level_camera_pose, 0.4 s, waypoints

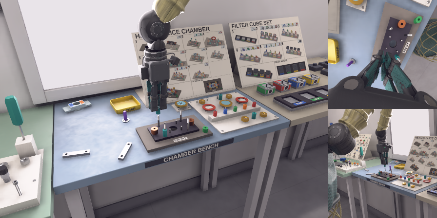R -28 341 655, 0 100 0, 37 0 -93, 7. Base. Camera 440, -1 48 88, 100 2 0
R493585414500600500537500407007 B500500500

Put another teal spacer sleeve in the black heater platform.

R493586414500600501537501407000
